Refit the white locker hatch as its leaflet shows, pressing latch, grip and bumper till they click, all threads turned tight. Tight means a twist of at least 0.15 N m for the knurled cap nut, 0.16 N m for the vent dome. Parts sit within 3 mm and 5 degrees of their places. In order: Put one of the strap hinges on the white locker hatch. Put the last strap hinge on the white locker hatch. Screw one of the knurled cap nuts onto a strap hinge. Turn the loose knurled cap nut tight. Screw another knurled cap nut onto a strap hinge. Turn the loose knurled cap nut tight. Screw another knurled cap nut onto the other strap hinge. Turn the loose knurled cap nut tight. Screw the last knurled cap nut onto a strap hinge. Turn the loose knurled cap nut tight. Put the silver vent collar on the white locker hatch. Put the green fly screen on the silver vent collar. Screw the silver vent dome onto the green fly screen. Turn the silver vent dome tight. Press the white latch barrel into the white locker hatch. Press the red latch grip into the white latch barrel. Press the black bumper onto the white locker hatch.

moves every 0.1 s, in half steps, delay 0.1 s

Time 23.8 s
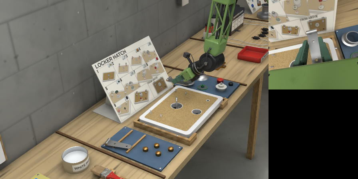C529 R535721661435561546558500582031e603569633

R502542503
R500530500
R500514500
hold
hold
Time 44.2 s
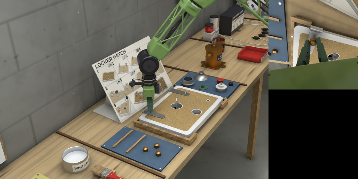C529 R504732613500600500510500600021e585587622

R501510502
R500510500
hold
R500500500
hold
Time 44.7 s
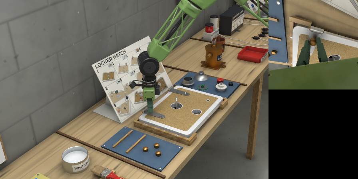C529 R504734613500600499510501600021e584587622

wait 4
R500500500500532500500
R500500500500566500500
R500500500500580500500
R500500500502580499500
R500500500502580499500
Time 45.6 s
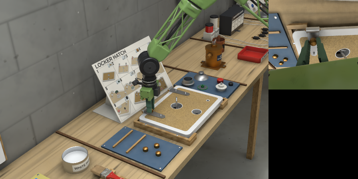C529 R504734613500600500553500585021e584588622

R500500500500582500500
R500500500499582498500
R500500500499580498500
R500500500500582500500
R500500500500584500500
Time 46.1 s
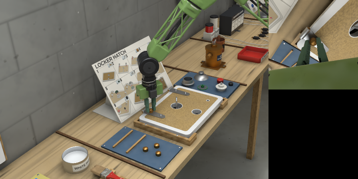C529 R504734613500600499597500525021e584588622

R500500500500584500500
R500500500500584500500
R500500500499584498500
R500500500499582498500
R500500500502580499500
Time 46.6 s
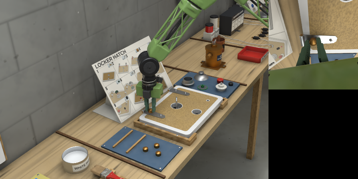C529 R504734613500600499586499449021e584588623

R500500500502580499500
R500500500499582498500
R500500500499582498500
R500500500500580500500
R500500500500580500500
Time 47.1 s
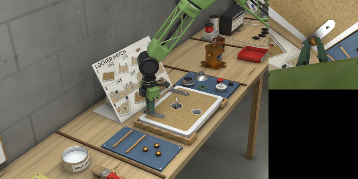C529 R504734613501600499527499404021e584588622

R500500500500580500500
R500500500500580500500
R500500500500582500500
R500500500500582500500
R500500500500580500500
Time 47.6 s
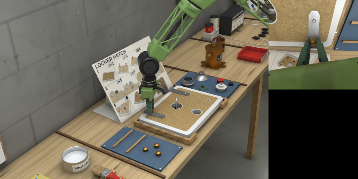C529 R504734613500600499454499411021e584587622

R500500500499580498500
R500500500499580498500
R500500500500582500500
R500500500500582500500
R500500500500580500500
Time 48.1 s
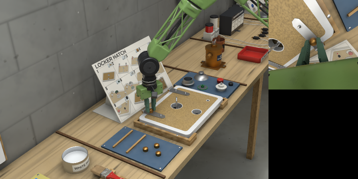C529 R504734613500600499405499467021e584587623

R500500500500580500500
R500500500500580500500
R500500500500580500500
R500500500499582498500
R500500500499582498500
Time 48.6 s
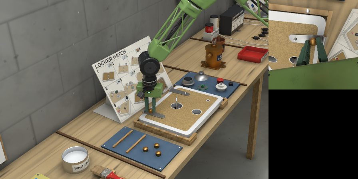C529 R504734613499600499409499541021e585587622

R500500500500580500500
R500500500500580500500
R500500500499582498500
R500502500502572499510
R500502500500540500507
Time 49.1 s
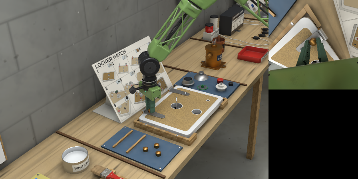C529 R504734613500600500461500592021e584588622

R499500498500512500500
hold
hold
hold
R500500500500466500500
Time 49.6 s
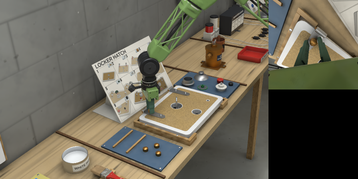C529 R504734613500600500472500596028e584588622

R500500500500432500500
R500500500500418500500
R500500500500416500500
R500500500500418500500
R500500500500418500500
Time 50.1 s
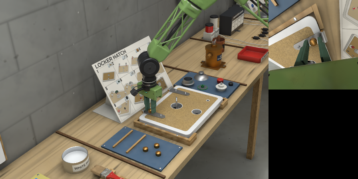C529 R504734613500600500420500560028e584588622

R500500500498418501500
R500500500498418501500
R501500502500416500500
R500500500500416500500
R500500500500418500500
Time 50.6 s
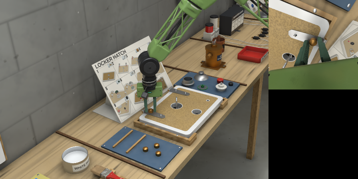C529 R504734613500600499401500487028e584588623

R500500500501418502500
R500500500501416502500
R500500500500416500500
R500500500500418500500
R500500500500418500500
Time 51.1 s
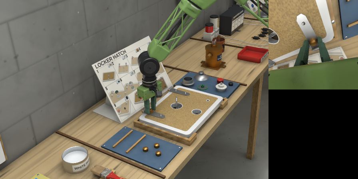C529 R504734613500600499438499421028e584588623

R502500499500418500500
R500502500500418500500
R500500500500418500500
R500500500500416500500
R500500500500416500500
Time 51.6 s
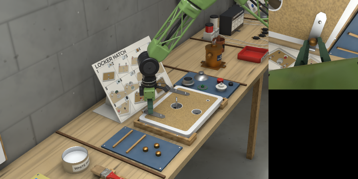C529 R504734613500600499511499401028e584588622

R500500500500418500500
R500500500501418502500
R500500500499418503500
R500500500500418500500
R500500500500418500500
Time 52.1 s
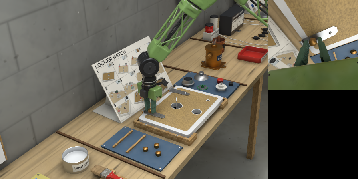C529 R504734613500600499577499437028e584588622

R500500500500416500500
R500500500500416500500
R500500500500418500500
R500500500500418500500
R500498500500418500500
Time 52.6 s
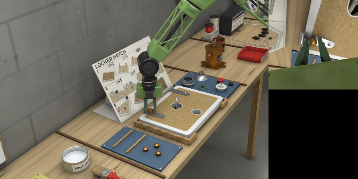C529 R504734613501600500600499509028e584588622

R500500500500426500490
R500500500498454501500
hold
R498500501500498500493
R500500500501508502500
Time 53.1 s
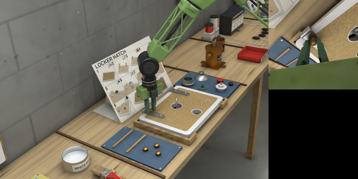C529 R504734613501600499586500550022e584588622

R500500500501538502500
R500500500500568500500
R500500500499582498500
R500500500499584498500
R501500502502584499500
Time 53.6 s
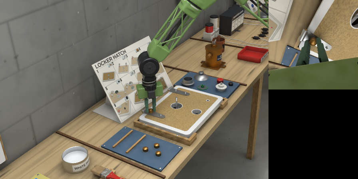C529 R504734613500600499600500503021e584588622

R501500502502582499500
R500500500499582498500
R500500500499584498500
R501500502499584498500
R503500501499582498500
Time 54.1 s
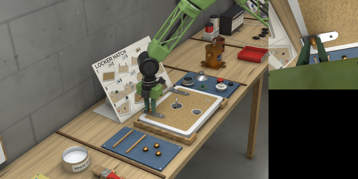C529 R504734613500600499573499432021e584588622

R502500499499582498500
R502500499501582497500
R502500499499582498500
R502500499500584500500
R502500499500584500500
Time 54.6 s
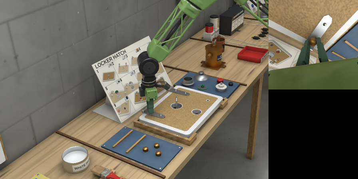C529 R504734613500600499505499400021e584588622

R502500499499582498500
R502500499499582498500
R502500499499584498500
R502500499500584500500
R502500499500582500500
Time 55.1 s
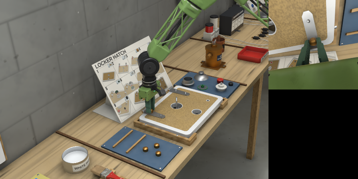C529 R504734613500600499433499426021e584588622

R502500499499582498500
R502500499499582498500
R500500500500582500500
R499500498500584500500
R499500498499584498500
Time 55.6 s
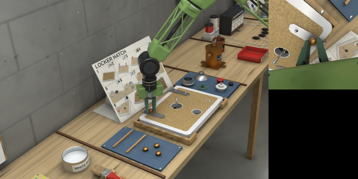C529 R504734613499600500400499493021e584588622

R499500498499582498500
R499500498500582500500
R499500498500582500500
R499500498500584500500
R499500498500584500500
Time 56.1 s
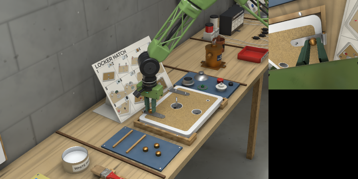C529 R504734613500600500424500565021e584588622

R499500498500582500500
R497500499500572500510
R497500499500542500506
hold
hold
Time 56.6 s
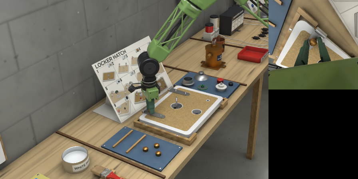C529 R504734613500600500472500596028e584588622

hold
hold
R500500500500466500500
R500500500498432501500
R500500500498418501500
R501500502500416500500
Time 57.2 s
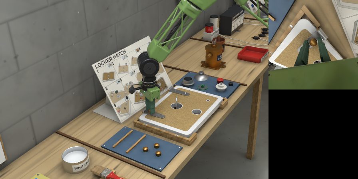C529 R504734613500600499443500582028e584588622

R500500500500416500500
R500500500500418500500
R500500500501418502500
R500500500501418502500
R502500499500418500500
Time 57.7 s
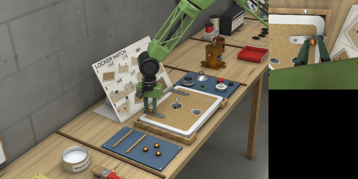C529 R504734613499600500402499518028e584588622

R500500500500418500500
R500500500500416500500
R500500500500416500500
R500500500500418500500
R500500500500418500500
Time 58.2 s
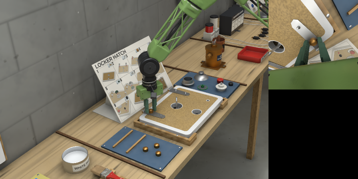C529 R504734613500600499417499444028e584588622

R500500500500418500500
R500500500500418500500
R500500500500416500500
R500500500498416501500
R500500500498418501500
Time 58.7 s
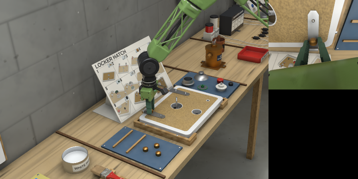C529 R504734613500600499480499402028e584588623

R500500500501418502500
R500500500501418502500
R500500500500418500500
R500500500500418500500
R500500500500416500500
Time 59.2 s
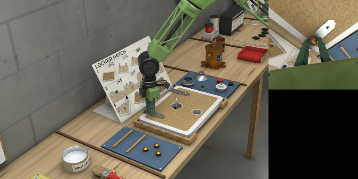C529 R504734613500600499554499416028e584588623

R500500500500416500500
R500500500500418500500
R500500500501418502500
R500500500501418502500
R500500500500418500500
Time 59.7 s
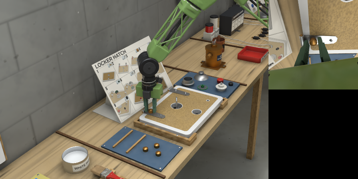C529 R504734613500600500598500478028e584588622

R500500500500418500500
R500500500500416500500
R500500500500424500490
R500502500500456500500
R500500500500486500500
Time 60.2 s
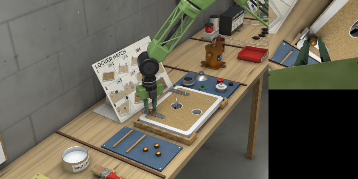C529 R504734613501600500588500548024e584588622

hold
R500500500500508500500
R500500500500538500494
R500500500500568500500
R500500500500580500500
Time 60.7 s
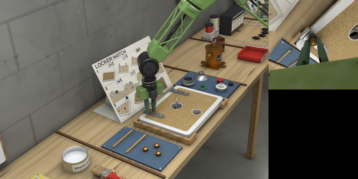C529 R504734613501600500594500533021e584588622

R500500500500582500500
R500500500500584500500
R500500500500584500500
R500500500500582500500
R500500500500582500500
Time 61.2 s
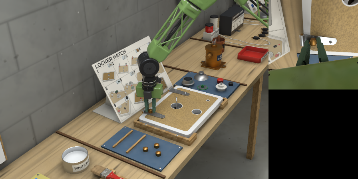C529 R504734613500600499590500457021e584588622

R500500500499582498500
R500500500499582498500
R500500500500584500500
R500500500500584500500
R500500500500582500500
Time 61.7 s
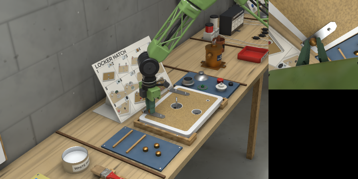C529 R504734613500600499535499406021e584588622

R500500500499582498500
R500500500499582498500
R500500500500584500500
R500500500500584500500
R500500500500582500500
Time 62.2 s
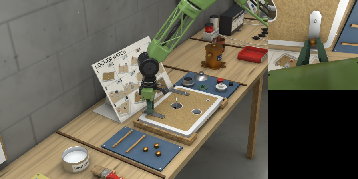C529 R504734613500600499459499409021e584588622

R500500500500582500500
R500500500500582500500
R500500500499584498500
R500500500499584498500
R500500500500582500500
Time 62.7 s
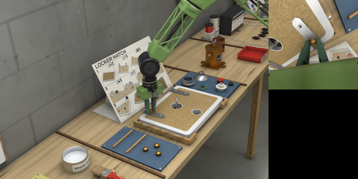C529 R504734613500600499407499464021e584588622

R500500500500582500500
R500500500500582500500
R500500500500582500500
R500500500499584498500
R500500500499584498500
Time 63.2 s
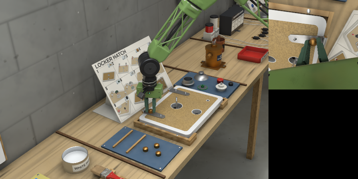C529 R504735613499600499408499539021e584588622

R500500500500582500500
R500500500502582499500
R500500500502584499500
R500500500500572500510
R500500500498542501506
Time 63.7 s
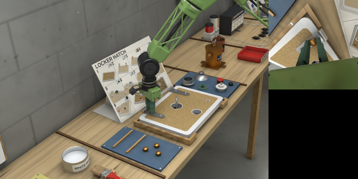C529 R504735613500600500461500592021e584588622

hold
hold
hold
hold
R500500500500466500500
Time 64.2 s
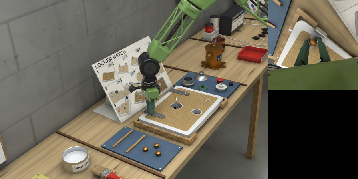C529 R504735613499600500472500596027e584588622

R500500500500430500500
R500500500500418500500
R500500500500418500500
R500500500500418500500
R500500500501416502500
